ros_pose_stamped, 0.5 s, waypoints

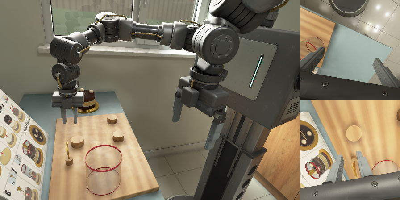R 592 -343 172, 0 0 -100, -95 30 0, 30. L 381 99 363, 0 0 -100, 0 100 0, 110. Base. Camera 695 352 615, -52 -74 -43, -84 52 12
right_pose: {position: {x: 0.5923, y: -0.3429, z: 0.1716}, orientation: {x: -0.592, y: 0.806, z: -0.001, w: 0.001}}
right_gripper: {position: 0.0302}
left_pose: {position: {x: 0.3812, y: 0.0993, z: 0.3629}, orientation: {x: 0.000, y: -1.000, z: -0.001, w: 0.001}}
left_gripper: {position: 0.1100}
base: {forward: 0.0000, left: 0.0000, turn_left: 0.000}

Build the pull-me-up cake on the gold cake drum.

right_pose: {position: {x: 0.6215, y: -0.2599, z: 0.1568}, orientation: {x: -0.638, y: 0.770, z: 0.000, w: 0.000}}
left_pose: {position: {x: 0.3807, y: 0.0988, z: 0.3622}, orientation: {x: 0.000, y: -1.000, z: -0.001, w: 0.001}}
base: {forward: 0.0000, left: -0.0001, turn_left: 0.000}
